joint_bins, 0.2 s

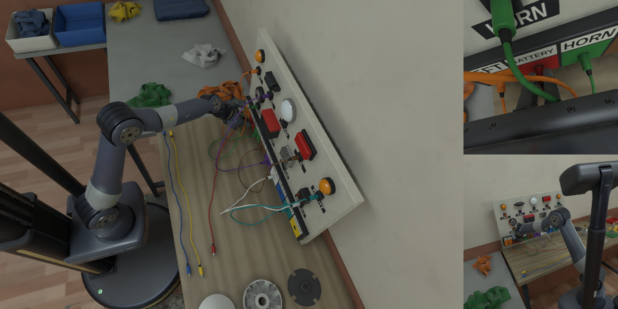R joints -27 38 71 -34 33 48, 674 231 72, 71 1 -70, 1 -100 -1, 12. Torso joints 356. Base. Camera 394 -396 925, 17 49 -86, 96 -27 4

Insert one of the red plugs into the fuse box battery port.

129 130 124 130 129 125 0 128 128 128 128
